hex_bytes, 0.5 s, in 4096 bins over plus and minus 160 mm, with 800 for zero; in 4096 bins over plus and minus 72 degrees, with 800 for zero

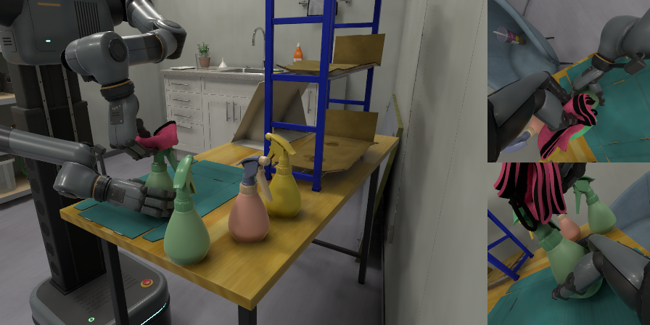R -201 366 794, 73 36 58, 63 -2 -78, 72, tips 20 0 125, 27 85 124, 6 92 125, -17 91 121. L -228 230 744, 37 69 63, 16 -71 68, 7, tips 13 -23 124, 23 -46 123, 6 -48 124, -13 -49 122. Base. Camera 413, 0 34 94, 100 1 0

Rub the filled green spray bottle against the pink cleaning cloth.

80D7F680D8047F77FA6858008008008008008008008008008008008007FC7F9800800800800FFF800800800800800800800800800800800800800800800
